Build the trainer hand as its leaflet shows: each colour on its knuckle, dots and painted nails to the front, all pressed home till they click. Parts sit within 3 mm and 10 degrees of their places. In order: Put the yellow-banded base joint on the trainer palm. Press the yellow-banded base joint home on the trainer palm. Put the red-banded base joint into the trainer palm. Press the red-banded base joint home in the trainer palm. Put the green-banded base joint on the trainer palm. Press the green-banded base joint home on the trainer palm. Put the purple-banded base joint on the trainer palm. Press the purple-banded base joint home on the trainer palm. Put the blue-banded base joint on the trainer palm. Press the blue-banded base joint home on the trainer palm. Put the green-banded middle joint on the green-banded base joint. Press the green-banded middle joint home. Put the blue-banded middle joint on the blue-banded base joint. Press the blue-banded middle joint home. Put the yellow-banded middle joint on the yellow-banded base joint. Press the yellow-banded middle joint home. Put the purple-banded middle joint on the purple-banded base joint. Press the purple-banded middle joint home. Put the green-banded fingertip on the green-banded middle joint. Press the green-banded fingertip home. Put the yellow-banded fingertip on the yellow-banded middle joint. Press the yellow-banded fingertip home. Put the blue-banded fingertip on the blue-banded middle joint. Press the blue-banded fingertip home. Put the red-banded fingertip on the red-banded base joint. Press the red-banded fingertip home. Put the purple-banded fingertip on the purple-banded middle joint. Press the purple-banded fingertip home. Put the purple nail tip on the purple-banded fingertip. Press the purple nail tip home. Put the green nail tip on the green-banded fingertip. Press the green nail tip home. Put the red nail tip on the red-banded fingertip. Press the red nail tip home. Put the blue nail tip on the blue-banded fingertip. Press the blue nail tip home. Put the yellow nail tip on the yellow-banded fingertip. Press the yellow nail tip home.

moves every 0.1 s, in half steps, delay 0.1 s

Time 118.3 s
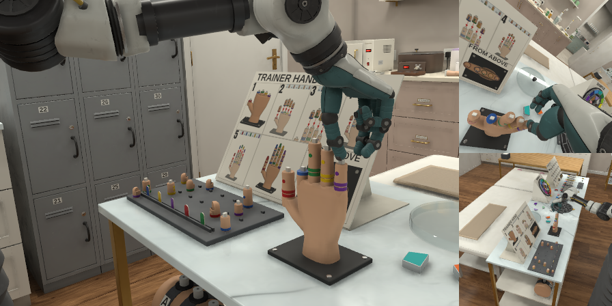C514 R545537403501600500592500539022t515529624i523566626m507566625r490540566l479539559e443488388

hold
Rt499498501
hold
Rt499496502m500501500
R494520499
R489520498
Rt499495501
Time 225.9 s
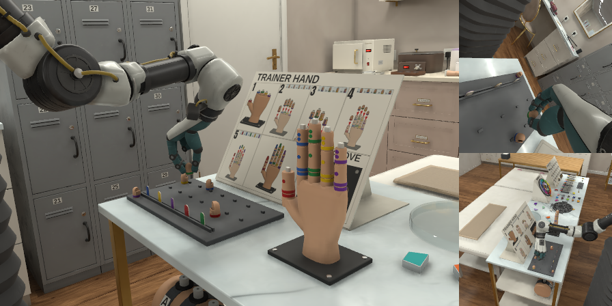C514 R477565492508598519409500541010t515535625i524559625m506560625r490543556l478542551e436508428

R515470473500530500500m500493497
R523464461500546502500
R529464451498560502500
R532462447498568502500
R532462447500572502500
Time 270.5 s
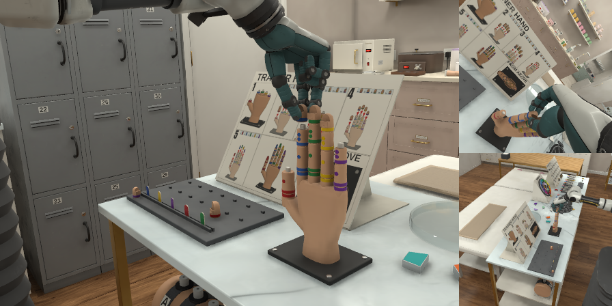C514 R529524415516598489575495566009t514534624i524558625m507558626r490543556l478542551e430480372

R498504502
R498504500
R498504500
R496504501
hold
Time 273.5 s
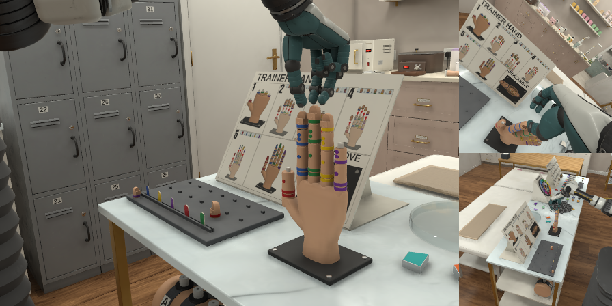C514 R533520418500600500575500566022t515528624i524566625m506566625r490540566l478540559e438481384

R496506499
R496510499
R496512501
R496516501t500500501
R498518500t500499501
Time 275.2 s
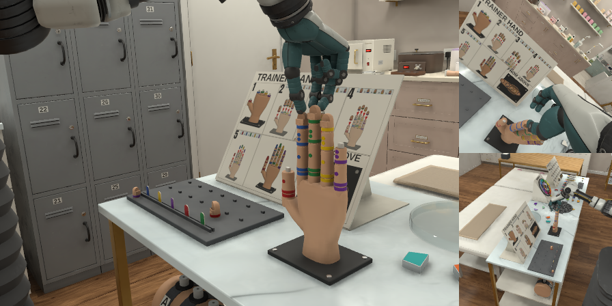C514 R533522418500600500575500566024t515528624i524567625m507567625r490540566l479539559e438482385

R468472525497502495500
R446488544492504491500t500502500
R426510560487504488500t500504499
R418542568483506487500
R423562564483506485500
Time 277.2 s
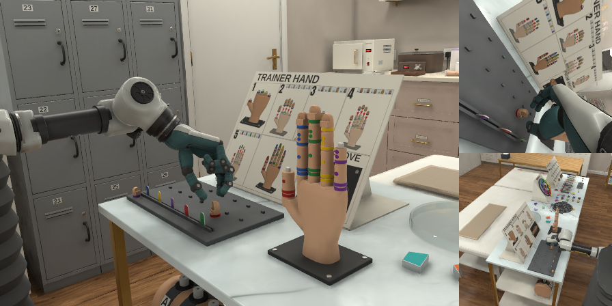C514 R492567452525588461584500554026t515526624i524567625m507567625r490540566l479539559e390523420

hold
hold
hold
R500496500
hold
hold
R500498502
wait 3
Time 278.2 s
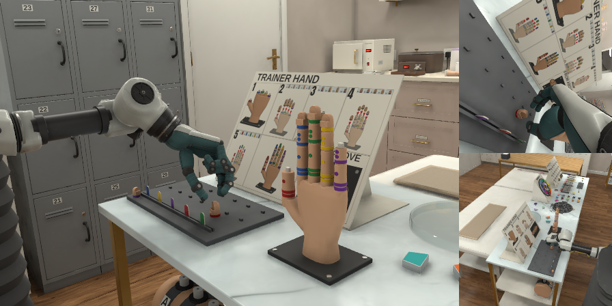C514 R492567452526588461584500554026t515526624i524567625m507567625r490540566l479539559e390523420

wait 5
R498510500500504500500
R498522502500506500500
R498532502500506500500
R498530502500504500500
R498524500
R498514502
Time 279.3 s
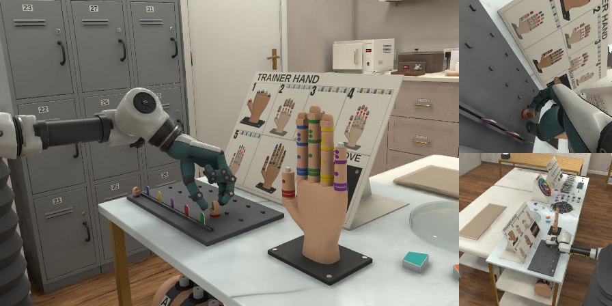C514 R492572452524588460586500551026t515526624i524567625m507567625r490540566l479539559e390523421

hold
hold
R500496500
hold
hold
Rt500505500i500496500m500495500
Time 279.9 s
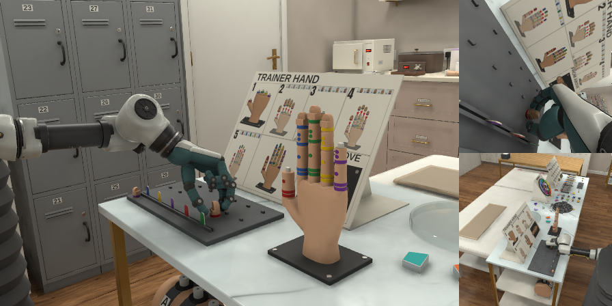C514 R492574452524588460586500551026t515526624i524567625m507567625r490540566l479539559e390523422

hold
Rt500505500i500496500m500495500
Rt500504500i500496500m500495500
Rt500504500i500496500m500495500
Rt500499500i500496500m500498500
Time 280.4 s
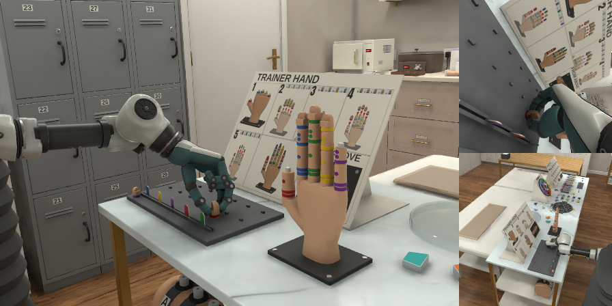C514 R492574452524588460586500551015t515532625i524562625m507561625r490540566l479539559e390523422

Rt500503499i500499500m499499499
Rt501509497i499498499m499497498r500500498l500501499
Rt501516495i499496498m499494497r500500497l501500497
Ri499494498r500500497l501500497
Rr500500497l501500497
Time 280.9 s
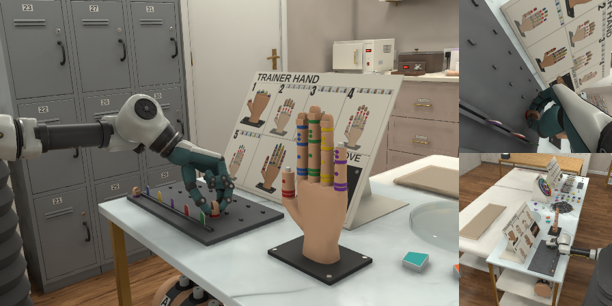C514 R492574452524588460586500551012t515534624i524561625m506560625r490540564l479539558e390523422

Rm500493497r500500497l500500497
R498494502r500500497
R498486502r500500497l500500498
R498476502
R498466500m500494498r500501497l500501498
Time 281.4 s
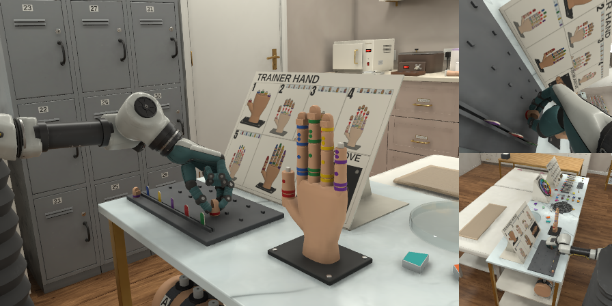C514 R492573452524588460586500551011t515534624i524561625m506560625r490540560l479539554e390523422

R498460500
R498456500
R498464500i499493498r499501499l500501499
R500478502
hold
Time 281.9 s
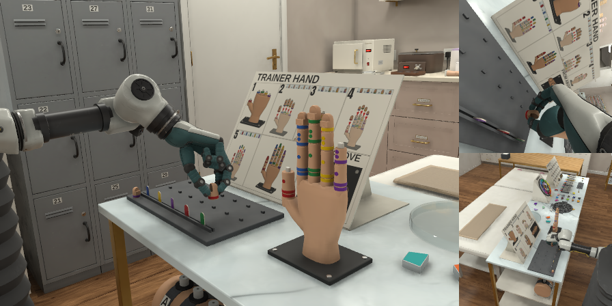C514 R492565452524588460586500551011t515534624i524561625m506560625r490541557l478541552e390523421

Rr500502499l500501499
R498498500
R500494498
R510480490500498500500
R524464477500494500500
R541448461502490498500
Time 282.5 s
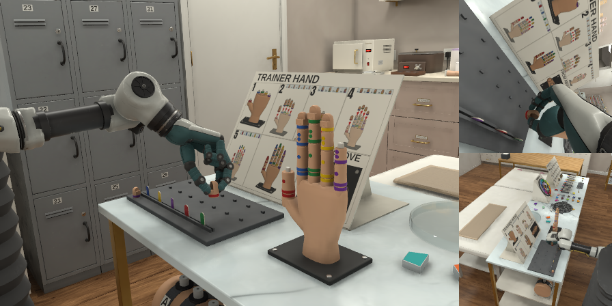C514 R492563451524588460586500551011t515534624i524561625m506560625r490543556l478542551e391522420

R553442449504486497500
R567436436504484497500
R572434430504482497500
R573430428505482497500
R572432430505482497500
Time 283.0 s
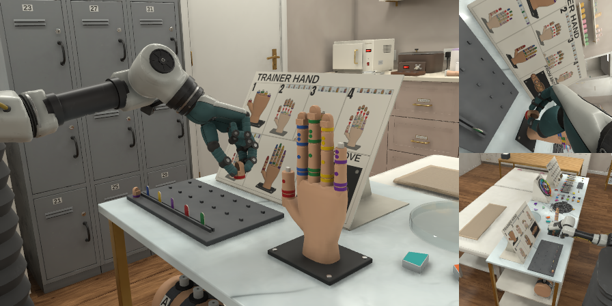C514 R507550438530589465579497561011t515534624i524561625m506560625r490543556l478542551e405516401

R563442438504484497500
R553452449504486497500
R539466461502490500500t502512496
R527480472
R516494487500498500500
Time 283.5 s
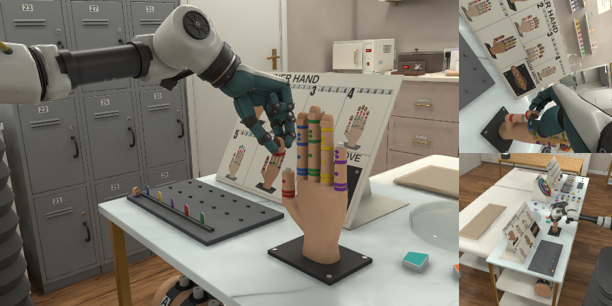C514 R522538424536589472571494570011t515534624i524561625m506560625r490543556l478542551e418499382

R507498494
hold
R498498500
hold
hold
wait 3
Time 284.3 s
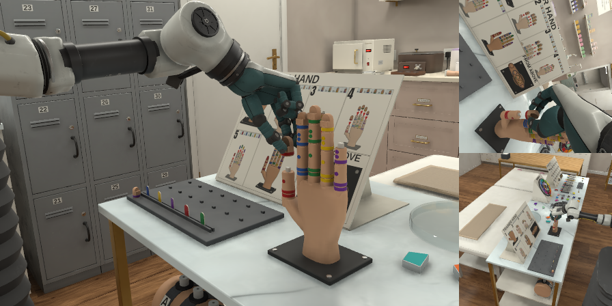C514 R524538422536589472570494571011t515534624i524561625m506560625r490543556l478542551e420498381

hold
R498502502502500500500
R498508502504502499500
R498512500504502501500
R498512502504502501500
R500512502t503512496i498493497
R498512502
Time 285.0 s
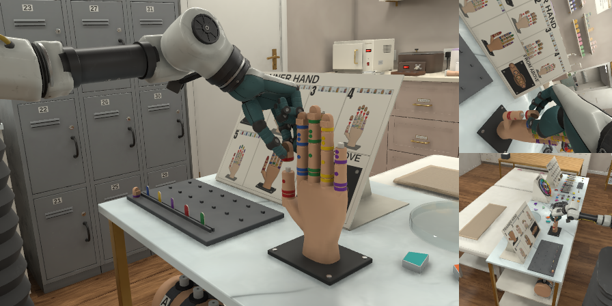C514 R524540422535590474571492570011t515534624i524561625m506560625r490543556l478542551e419499381

R498508502
R498506502
R498504500
R498504500
R498504500
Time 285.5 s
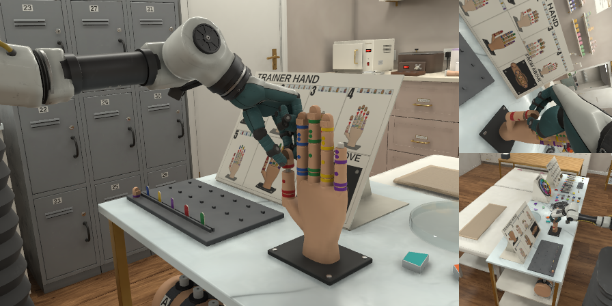C514 R524543422535590475571492570011t516534624i523561625m506559625r490543556l478542551e418500383

R498506500t501512497
R498506500500500500500
hold
hold
R500500502500498502500
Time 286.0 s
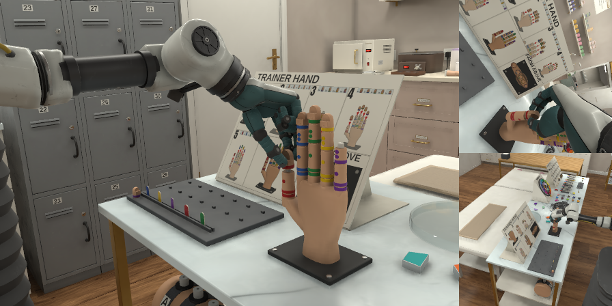C514 R524543422536590475571491570011t515533624i523560624m506559625r490543556l478542551e418501383

R498492502499494504500
R498490500498484502500
R500492500500474500500
R500494500500470500500
R500494500500472500500
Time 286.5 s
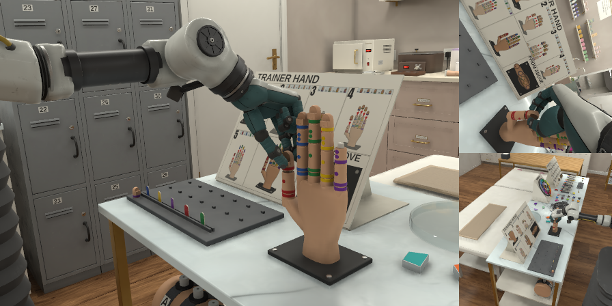C514 R524544422536591478564493576011t515533624i523560624m506559625r490543556l478542551e419498381

R498496502500492500500
R499496506502514500500
R498496509502528500500t499513496i499493498
R499496506500532500500
R499496506500532500500
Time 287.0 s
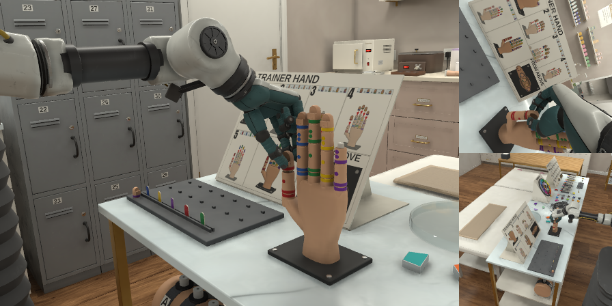C514 R524543422536591479563493577011t516533624i523560625m506559625r490543556l478542551e420498380

R499496504500532500500
R498496502500532498500
R498496502500528498500
R498498500500508500500
R498498498500486500500
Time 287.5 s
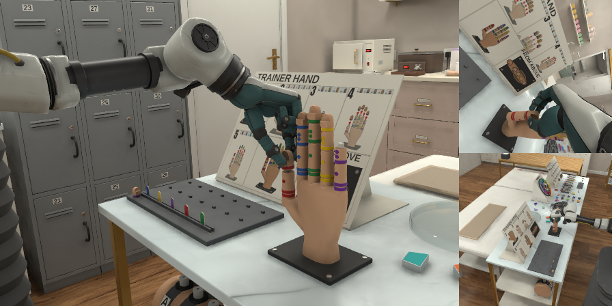C514 R524543422530591470580493559011t514534624i523560625m506559625r490543556l478542551e418504388

R497496496500472500500
R497496496500470500500
R498496498500480500500
R498498502
hold
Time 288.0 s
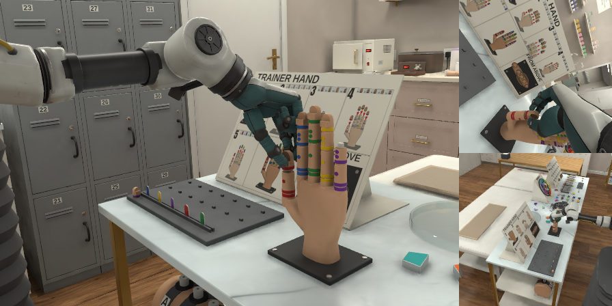C514 R524543422534591475570493571011t515534624i523560625m506559625r490543556l478542551e419500383

R498502502
hold
R498502502
R498500502
hold
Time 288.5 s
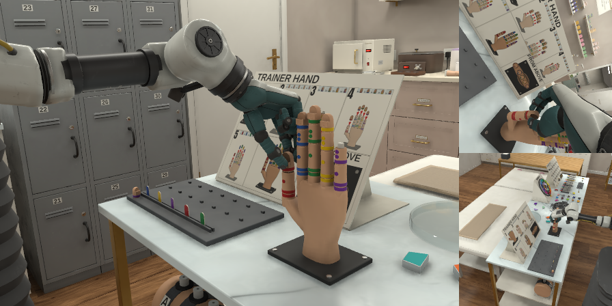C514 R524544422535591476569493572011t515534624i523560625m506559625r490543556l478542551e419500383

Rt503513496
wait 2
Rt501507498i499497499m500497498
Rt499500500i500499500m500499500
Rt500498500i500502500m500502500
Rt500496500i500504500m500504500
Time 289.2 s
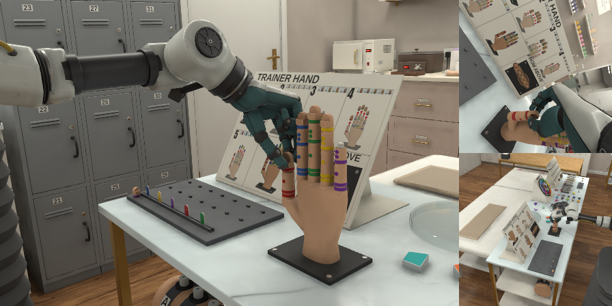C514 R524544422535591476569493572012t514533624i523561625m506560625r490543556l478542551e419500383

Rt501494500i500507500m500507500r500499502l500499501
Rt501493500i500507500m500507500r500497503l501498505
Rt501497500i500503500m500504500r500498506l500499504
Rm500501500r500499504l501498504
R498490500l500499504
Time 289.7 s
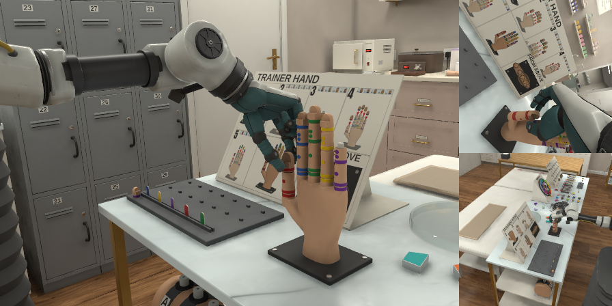C514 R524544422534591476569493572027t515526624i523568625m506568625r490540559l478540554e419500383

R498478500i500499501r500500502l501499504
R500466500503500505500r500500502
R502464500511500516500r500500502
R506466501517500525500r500500502l500500501
R509470502520500531500r500500502
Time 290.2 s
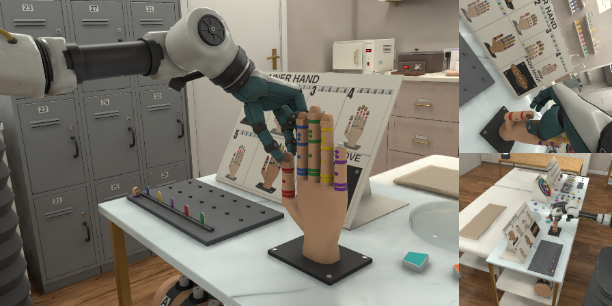C514 R524540422531593478570494571026t515526624i523567626m506568625r490540564l479539559e421497380

R513476505522500530500r500500502
R518486511522500530500
R521494512520500529500
R517498515517500523500l500500501
R509498513511500514500
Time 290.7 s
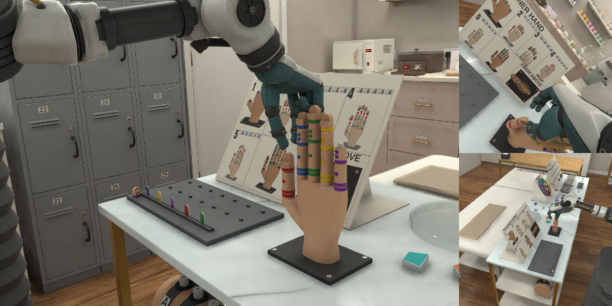C514 R527536424507600495571499571026t515526624i523567626m506568625r490540566l479539559e431491385

R501502506506500507500
R496504503
R496506501
R496508501
R498510500
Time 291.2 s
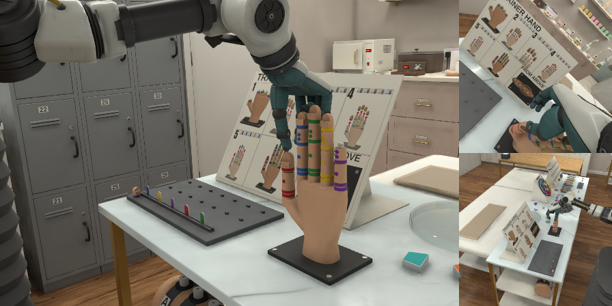C514 R528538426500600500571500571026t515526624i523567626m506568625r490540566l479539560e434491389

R498514500
R498520500
R498524498
R498524498
hold
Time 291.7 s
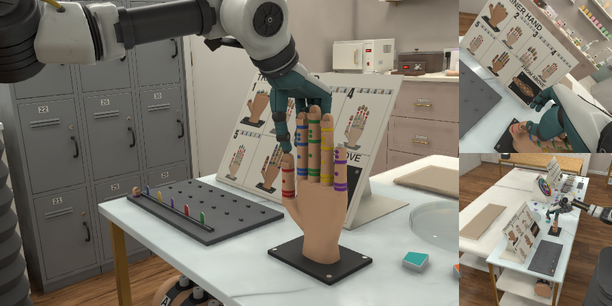C514 R528538425500600500571500571026t516526624i523567626m506568625r490540566l479539560e435491391

Rt499499501
hold
hold
R496516501t499500500i500498499m500499499l500500499
R496508501t499505499i500495499m500497499r500500499l500500498
R498496500t500510498i500493499m500495499r500500497l501500497
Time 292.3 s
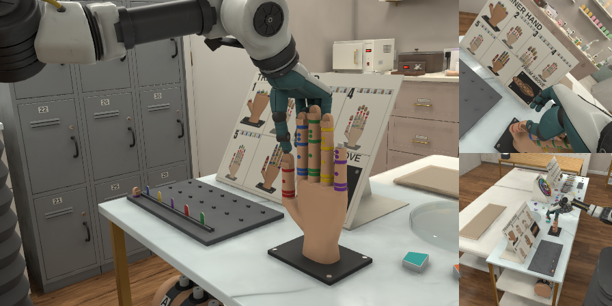C514 R528538425500600499571500571024t516528624i523566626m506567625r490540566l479539560e435491391

R497480505t500512497i499493498m500494498
R484460513502496498500m500495498r500500497l501501497
R466448525500490498500t499493502i501505501m500502501r500500502l500500502
R441454541500478498500r500500502l500500502
R423470554500466500500m500504502
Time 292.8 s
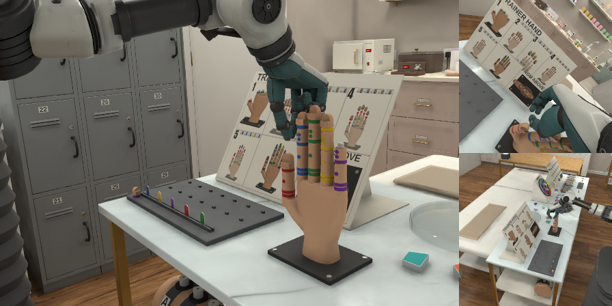C514 R526533427500600500569500573007t516538622i523559624m506561623r490540563l479539557e433489386

R415490562500460500500t500497501r500500501l500500501
R411504567500458500500l500500501
R413518566500458502500
R415526564500458502500
R417534564500458502500
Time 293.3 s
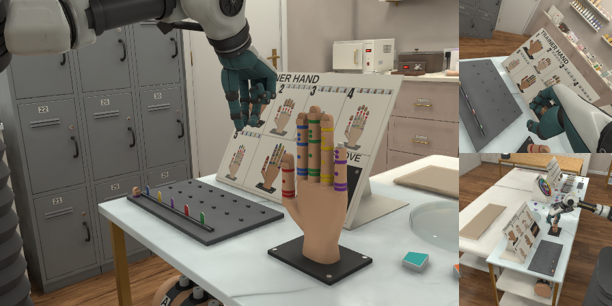C514 R506532441501600499543500590021t515529624i524565625m506565625r490540566l479539559e428490380

R415538562500456502500
R417540562500456502500
R421540561500458500500
R421544561500460500500
R421546561500458500500
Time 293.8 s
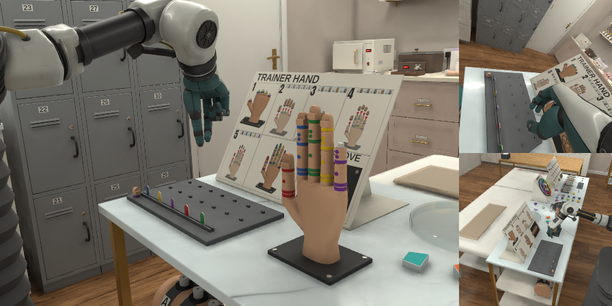C514 R486541456500600500508500600021t515529624i524565625m506565625r490540566l479539559e421502388

R420548559500458500500
R422546559500458500500
R420548559500458500500
R422546559500458500500
R420548559500458502500
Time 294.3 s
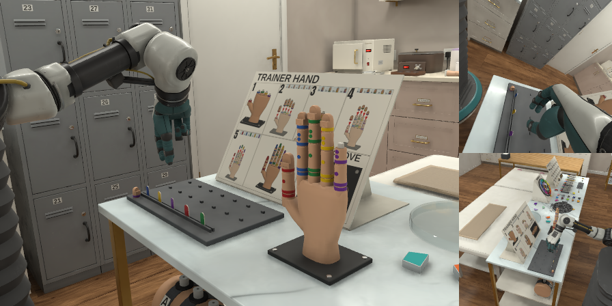C514 R467553471501600500473500596021t515529624i524565625m506565625r490540566l479539559e410515406

R424548558500460502500
R435544550500466500500
R445538542498470500500
R461530528498480500500
R475524519500490500500
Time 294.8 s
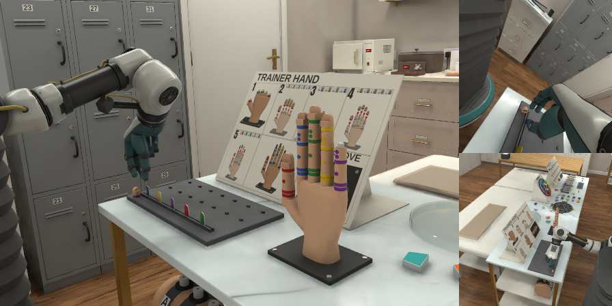C514 R450565483500600500444500583021t515529624i524565625m506565625r490540566l479539559e399521426

R487516509
R493508506500498500500
hold
hold
hold
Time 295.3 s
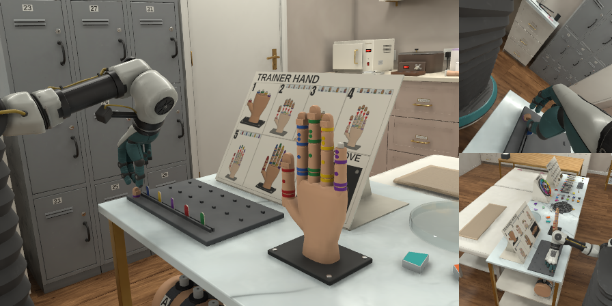C514 R447569486500600500440500580021t515529624i524565625m506565625r490540566l479539559e396521430

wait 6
R498508498500502500500
R498518498500504500500
R498524498498504500500
R500522500
R500518500500502498500
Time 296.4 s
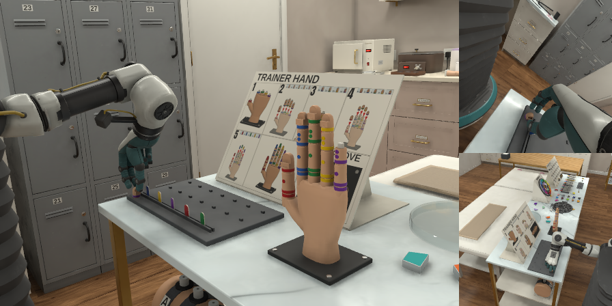C514 R447572486500600500441500581021t515529624i524565625m506565625r490540566l479539559e396521430

R498512502
hold
hold
R498496500500500500500
hold
R500498500
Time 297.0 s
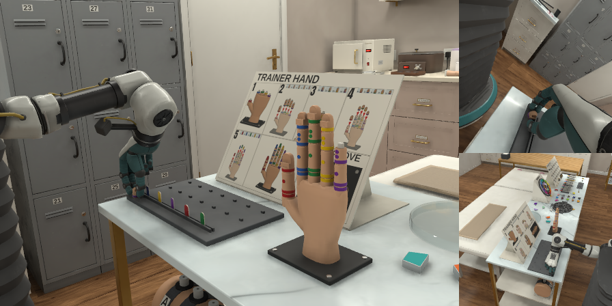C514 R447575486500600500442500582021t515529624i524565625m506565625r490540566l479539559e395522430

Rt500505500i500495500m500496500
hold
Rt500505500i500495500m500496500
Rt500505500i499495500m500496500
Rt501500500i499499500m500496500
Rt500499500m500495501
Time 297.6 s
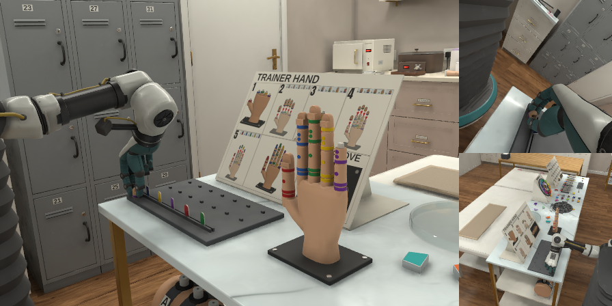C514 R447575486500600500442500582011t515534625i524560626m506560625r490540566l479539559e396522430

Rt501504499i500497499m500499500
Rt501511497i500494498m500499498r500500499l500500499
Rt501512497r500500497l501500497
Ri499494498m500497498
Rt501511497r500500497l501500497
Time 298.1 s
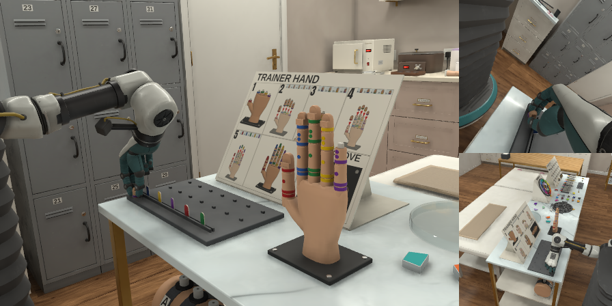C514 R447575486500600500442500582009t515535624i525559625m507559625r490540565l479539558e396522430

Ri498493498m499495499r500500497l500500498
R498494500l500500498
R498486500r500500497l500500498
R498476500m500496498l500501498
R498466502t501512496r500501497l500501498
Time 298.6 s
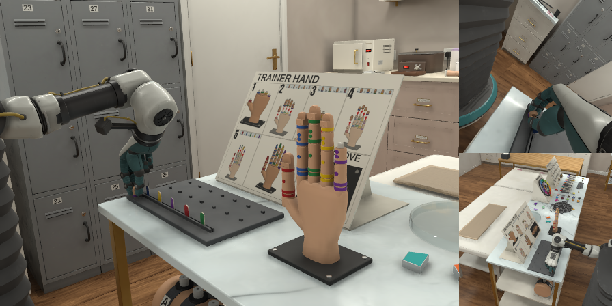C514 R447574485500600500442500582008t515535624i524559626m506558625r491540560l479539554e395522430

R498460502l500501498
R498456502i498492498m500496498
R498464500r499501499l500501499
Rt501512496i498492497r499501499l500501499
R498494500m500495498
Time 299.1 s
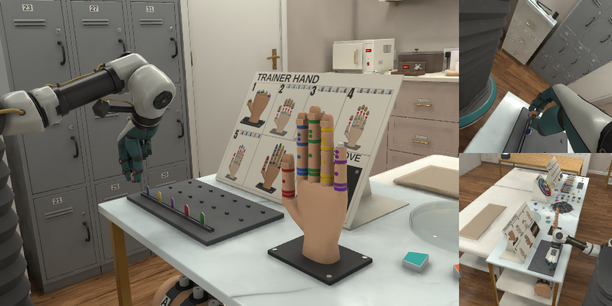C514 R447566486501600500442500582008t515536624i524559626m506558625r490541557l479541552e396522429

hold
Rt501513496r500502499
R500494500i499491497m500495497
R513482493500504500500t501514495
R527466484500512500500
